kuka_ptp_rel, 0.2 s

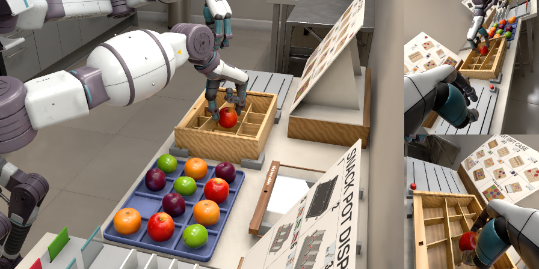R joints 124 22 -82 82 77 -61 17, 874 101 888, -1 0 -100, 71 71 0, 28, tips 22 25 153, 22 90 154, 9 56 79. L joints 98 69 -41 96 96 -79 -22, 746 436 960, 0 0 -100, -71 71 0, 16, tips 22 -40 153, 34 -76 155, 9 -76 154. Torso joints 272. Base. Camera 1154 -966 1459, -27 82 -50, 95 31 -1

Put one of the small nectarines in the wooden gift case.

R: PTP_REL {A1 -1.02, A2 -0.03, A3 -0.18, A4 -0.02, A5 -0.87, A6 0.68, A7 0.06}
R: GRIP(12.7)
